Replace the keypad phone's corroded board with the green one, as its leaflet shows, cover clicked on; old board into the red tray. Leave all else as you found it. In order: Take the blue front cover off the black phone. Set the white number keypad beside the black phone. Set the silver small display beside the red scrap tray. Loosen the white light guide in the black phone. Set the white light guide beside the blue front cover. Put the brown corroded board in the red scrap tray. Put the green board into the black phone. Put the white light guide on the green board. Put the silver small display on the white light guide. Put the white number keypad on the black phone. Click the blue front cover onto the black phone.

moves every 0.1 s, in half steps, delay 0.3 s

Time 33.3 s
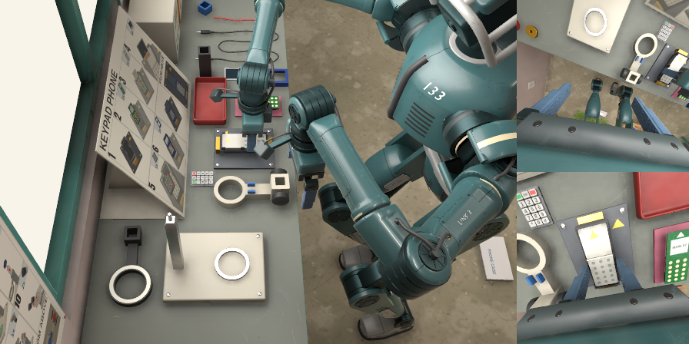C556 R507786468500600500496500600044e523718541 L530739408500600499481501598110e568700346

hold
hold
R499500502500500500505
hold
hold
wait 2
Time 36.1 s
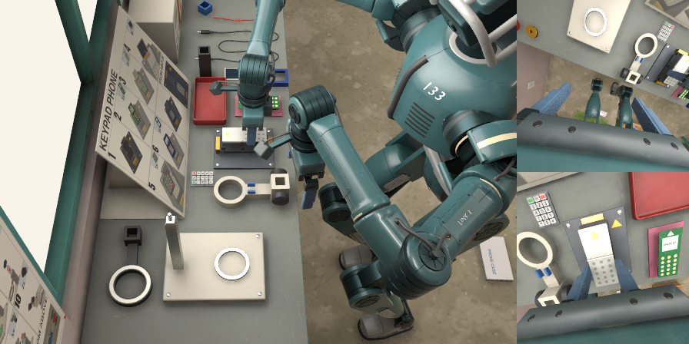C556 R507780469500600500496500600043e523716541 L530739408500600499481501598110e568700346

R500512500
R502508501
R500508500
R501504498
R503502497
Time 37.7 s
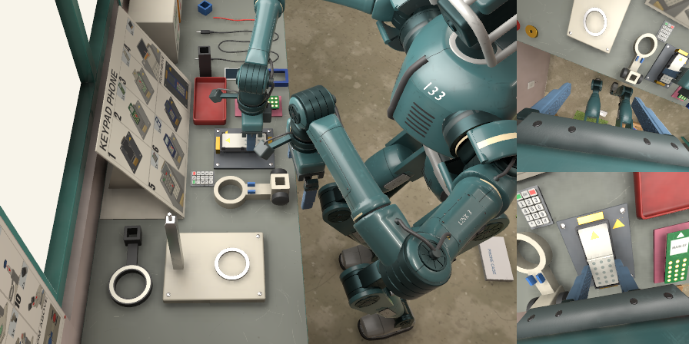C556 R507786468500600500496500600043e523719541 L530739408500600499481501598110e568700346

hold
hold
hold
hold
hold
hold
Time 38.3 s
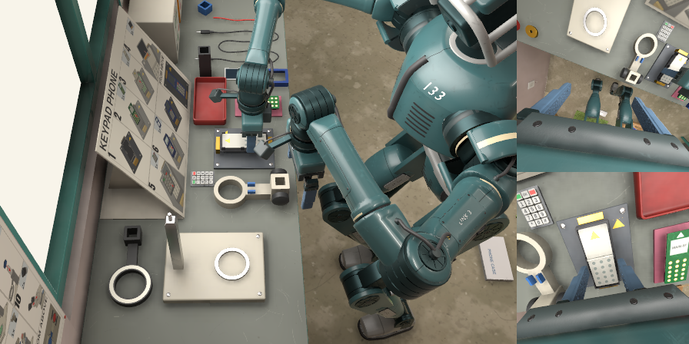C556 R507786468500600500496500600048e523719541 L530739408500600499481501598110e568700346

hold
R500500500500500500495
hold
R500500500500500500495
hold
R500500500500500500495
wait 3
R500496500
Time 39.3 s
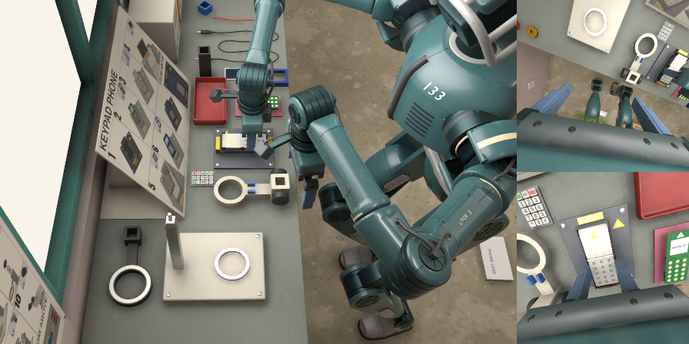C556 R507786468500600500496500600042e523719541 L530739408500600499481501598110e568700346

R500492500
R500488500
R500486500
R500480500
R500476500
R500482500
hold
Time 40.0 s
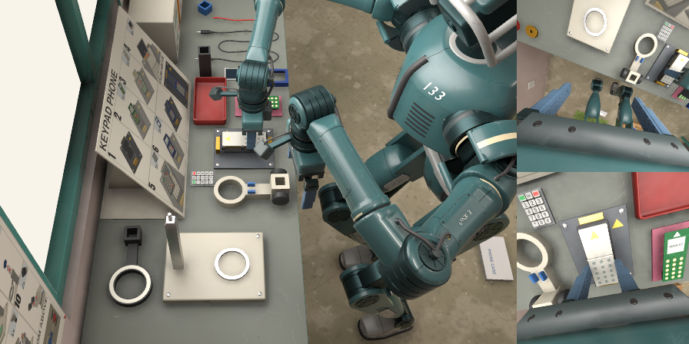C556 R507783468500600500496500600042e523717541 L530739408500600499481501598110e568700346

hold
hold
R503482508
R506466520
R512468550
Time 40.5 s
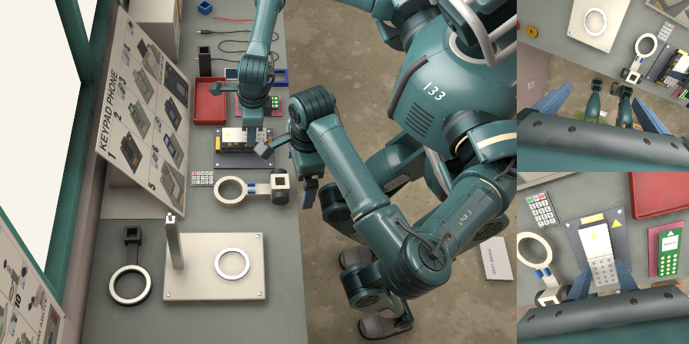C556 R507780468500600500496500600042e523716541 L530739408500600499481501598110e568700346

R517484578
R521494593e547494585
R523498599e555492585
R524500597
R524502597
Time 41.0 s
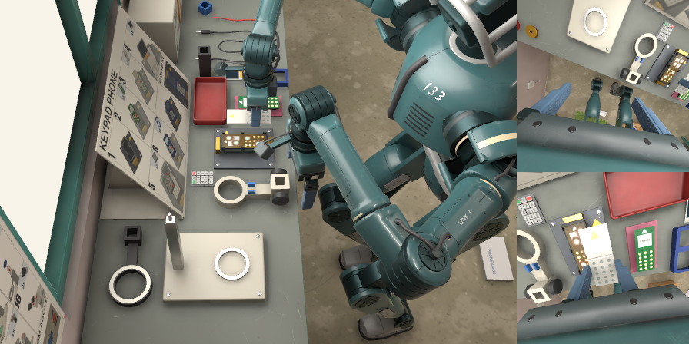C556 R510775484500600500496500600042e530713556 L530739408500600499481501598110e568700346

R521500598
R521500598
R523502599
R523508594
R520532582
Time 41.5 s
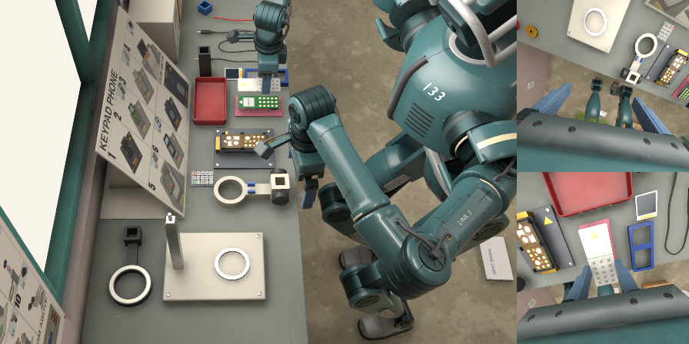C556 R516775510500600499496501600042e550715577 L530739408500600499481500598110e568700346

R514556561
R507566532
R502558510
R499542502
R500524500
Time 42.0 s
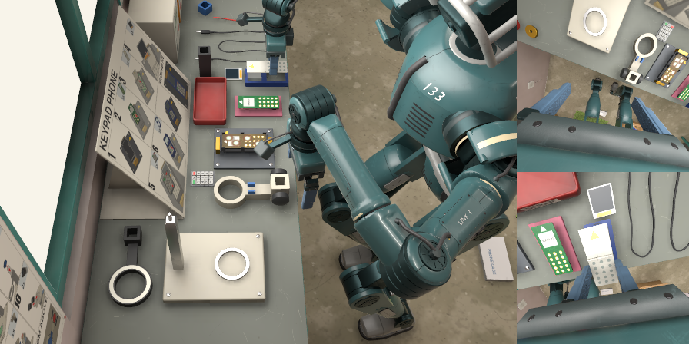C556 R521785528500600500496501600042e566719587 L530739408500600499481501598110e568700346

R500510500
hold
hold
R500502500500500500510
R500502500500500500505
hold
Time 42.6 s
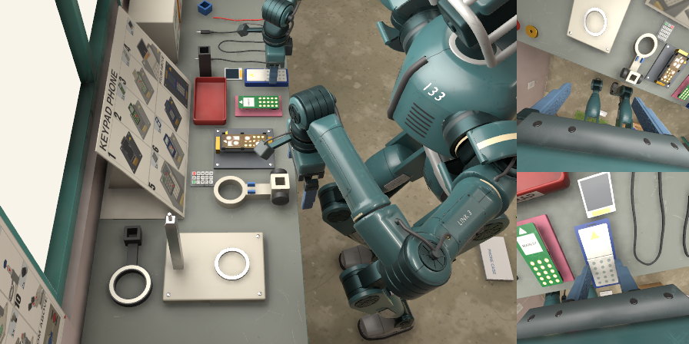C556 R521791528500600500496500600042e566720586 L530739408500600499481501598110e568700346

hold
R500488500
R500464500
R498438490
R495422473e481482489
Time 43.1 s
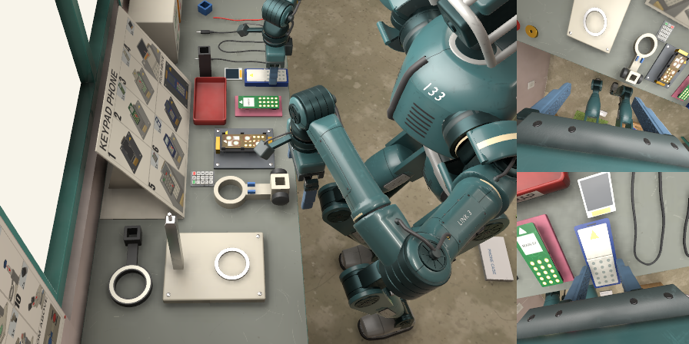C556 R521790528501600500496500600047e566720586 L530739408500600499481501598110e568700346

R488434446500500500507e452478476
R479466416e421482457
R476490399e403486438
R474498393e405488430
R475500392e411490421
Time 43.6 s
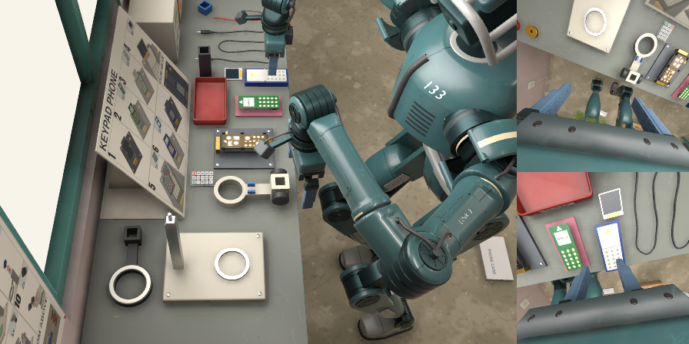C556 R518775517500600500496500600054e557715582 L530739408500600499481501598110e568700346

R475500392
R475500392
R476500394
R476510399
R479526407
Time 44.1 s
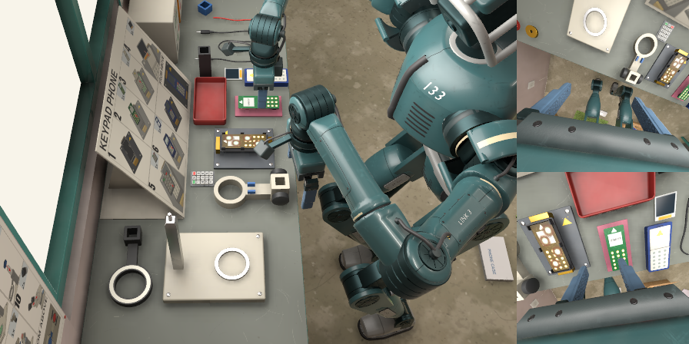C556 R512774489500600500496500600054e533713560 L530739408500600499481501598110e568700346

R485542432
R491550467e486520467
R495546491e496514489
R497532501
R499518502
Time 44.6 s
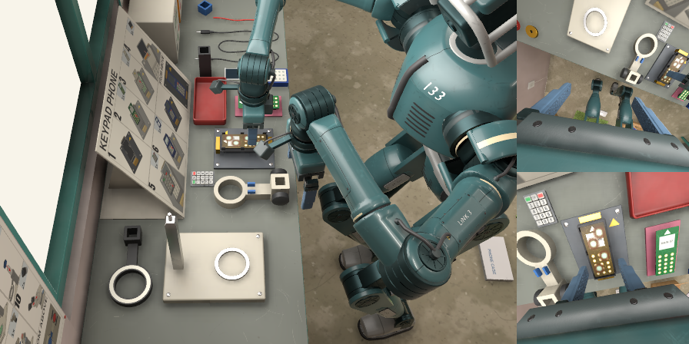C556 R507782468501600501496500600054e523717541 L530739408500600499481501598110e568700346

hold
hold
hold
R500500500500500500495
hold
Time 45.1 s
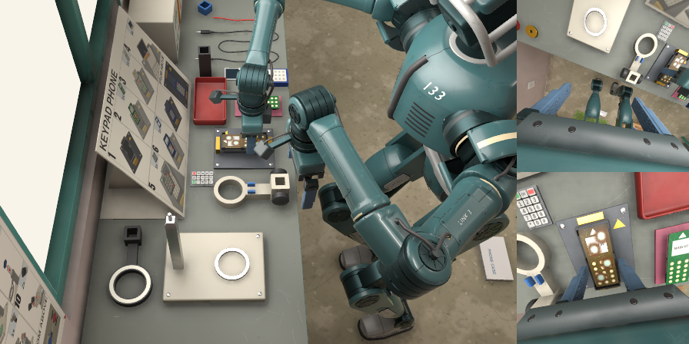C556 R507787468500600500496500600054e523718541 L530739408500600499481501598110e568700346

hold
R500500500500500500495
hold
R500500500500500500495
hold
hold
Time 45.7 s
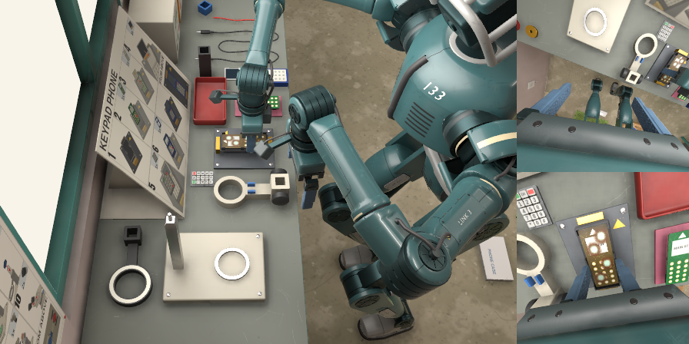C556 R507787468500600500496500600044e523718541 L530739408500600499481501598110e568700346

R500498500
R500490500500500500495
R500478500
R500458500500502500500
R498442504500506500500
R490450513500518500500
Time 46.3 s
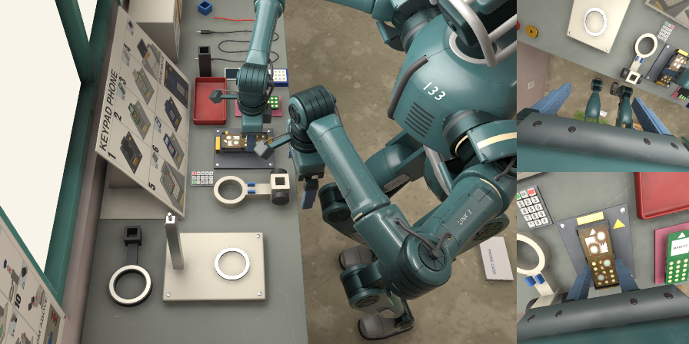C556 R507785468500600500496500600042e523717541 L530739408500600499481501598110e568700346

R483470523500530500500
R479488528501536498500
R476494529500538500500
R477498527500538500500
R477500527500536500500
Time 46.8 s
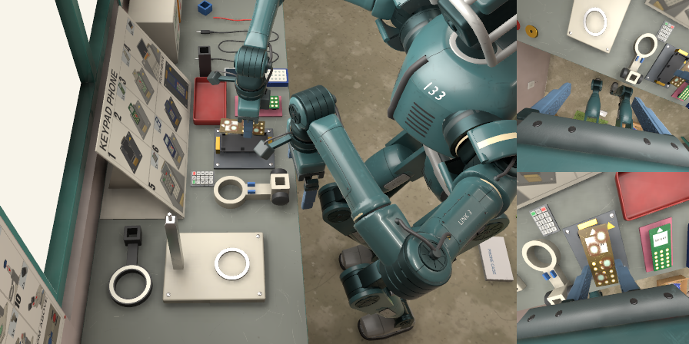C556 R504775472500600500512500599042e524713544 L530739408500600499481501598110e568700346

R479502528500536500500
R478502529499536502500
R478500528499536502500
R477500527500536500500
R478500525500536500500
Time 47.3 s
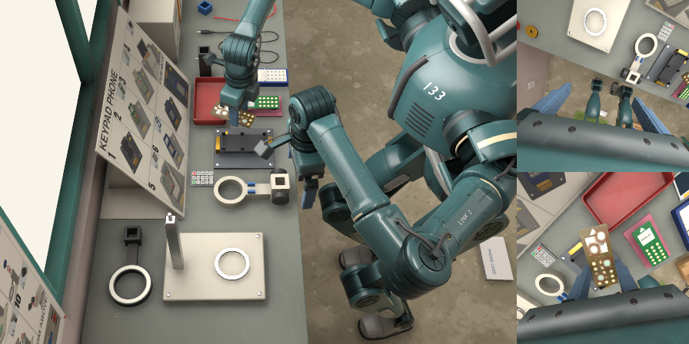C556 R498775479501600500545500589042e527714549 L530739408500600499481501598110e568700346

R479500526500538500500e505496509
R478500528500538500500e508490512
R477500527500536500500e505498509
R477500527500536500500e505502509
R479500528500536500500
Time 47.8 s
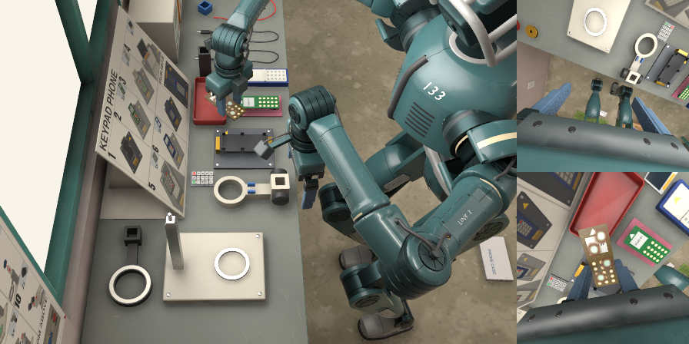C556 R492775487500600500575500566042e528713552 L530739408500600499481501598110e568700346

R478500529500536500500
R479498528500538500500
R479500528500538500500
R478502525501536503500
R477510527501536503500
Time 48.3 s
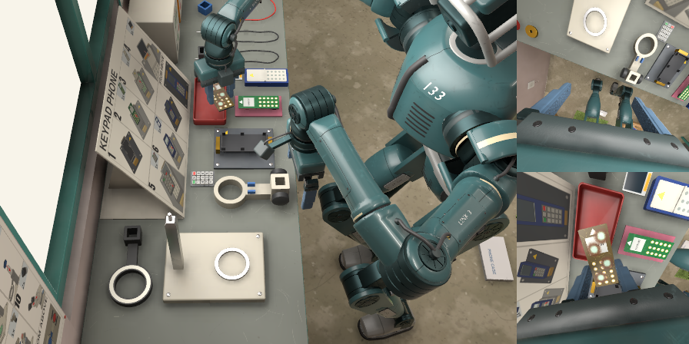C556 R486775494501600500592500540042e530713555 L530739408500600499481501598110e568700346

R479522526500534500500
R485538519500524500500
R491548509500512500500
R497534503500504500500
R499510502500502500500
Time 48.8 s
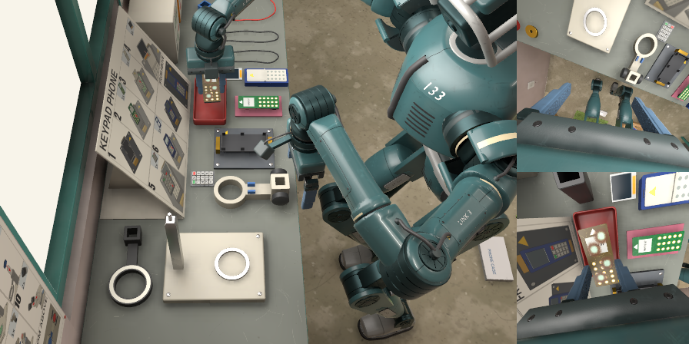C556 R480778500500600500600500508042e530715556 L530739408500600499481501598110e568700346

R500500500
hold
hold
R502506501
R504516502500502500500
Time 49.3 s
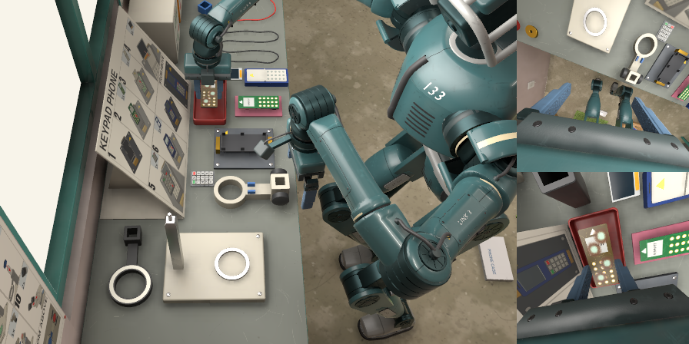C556 R480784501500600500600500504042e530717556 L530739408500600499481501598110e568700346

R502532501
R500542500
R501536498
R500524500
hold
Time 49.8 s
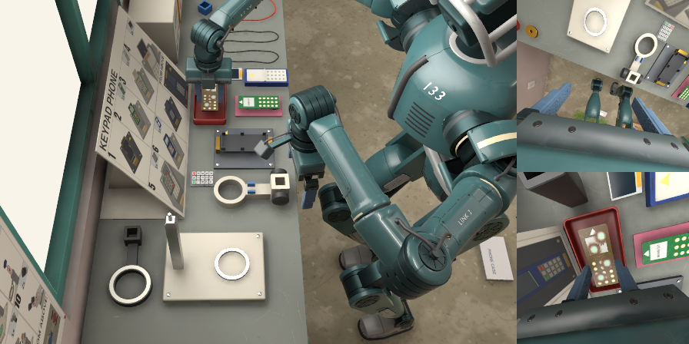C556 R480790501500600500600500503042e530720555 L530739408500600499481501598110e568700346

R500502500
hold
hold
R500500500500500500510
R500500500500500500507
hold
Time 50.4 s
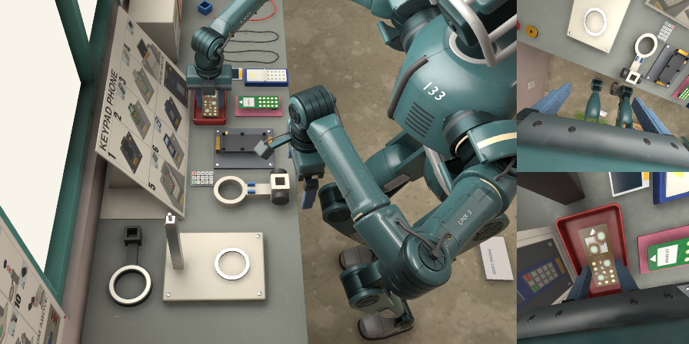C556 R480793501500600500600500503042e530721555 L530739408500600499481501598110e568700346

hold
R500496500
R500478500
R500454500e502474505
R503428499500496500500
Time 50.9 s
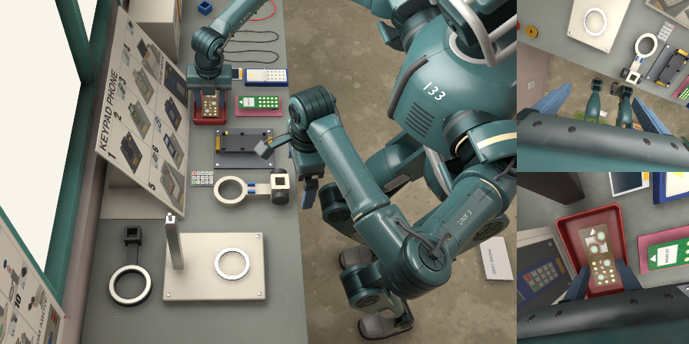C556 R480792501500600500600500503049e530721555 L530739408500600499481501598110e568700346

R509416500500490500507
R517436501500480500500
R525468503501470498500
R527490504501466498500
R526498501500464500500
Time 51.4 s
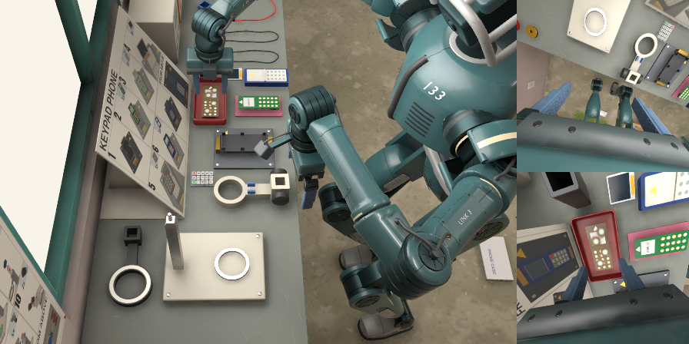C556 R482776501500600500599501511056e531714558 L530739408500600499481501598110e568700346

R526500501500464500500
R528500502500464500500
R528500502500466500500
R528502502501466498500
R528502502501464498500
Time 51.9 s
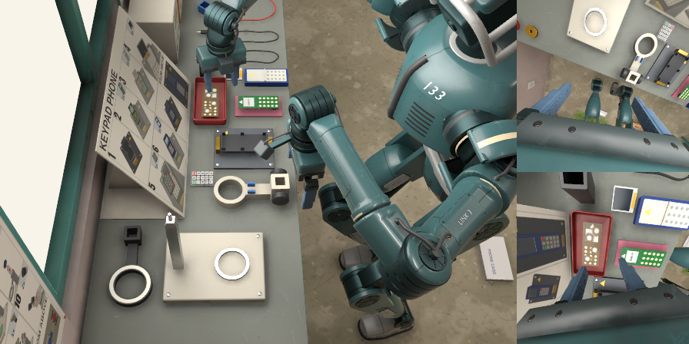C556 R489774502500600500590500543056e534714562 L530739408500600499481501598110e568700346

R528500502500466500500
R528500502500466500500
R528500502500464500500
R528500502501464498500
R528500502501466498500e510494511
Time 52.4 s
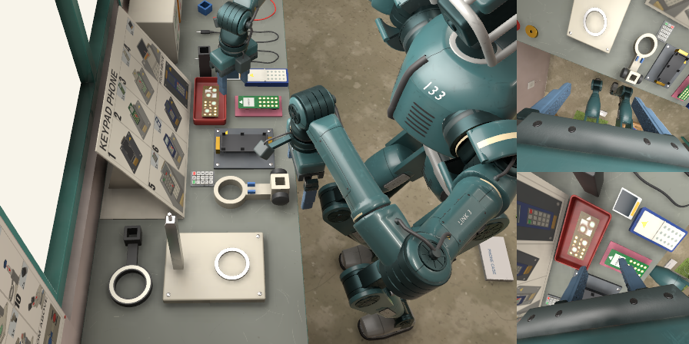C556 R497774502500600500572500570056e537714565 L530739408500600499481501598110e568700346

R528500502500466500500e512490512
R528500502500466500500e513498515
R528500502500464500500e509502509
R528500502500464500500
R528500502500466500500
